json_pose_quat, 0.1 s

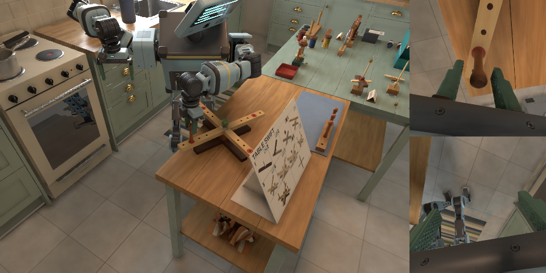R 386 -332 1066, 0 0 -100, 0 -100 0, 110. L 579 -22 936, 1 0 -100, 87 50 1, 40. Base. Camera 1442 -34 1661, -74 6 -67, 6 100 3
{"right": {"position": [0.386, -0.332, 1.066], "rotation": [0.000, 1.000, 0.000, 0.000], "gripper": 0.110}, "left": {"position": [0.579, -0.022, 0.936], "rotation": [0.003, 0.499, 0.866, 0.002], "gripper": 0.040}, "base": [0.000, 0.000, 0.000]}

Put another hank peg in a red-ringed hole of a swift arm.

{}
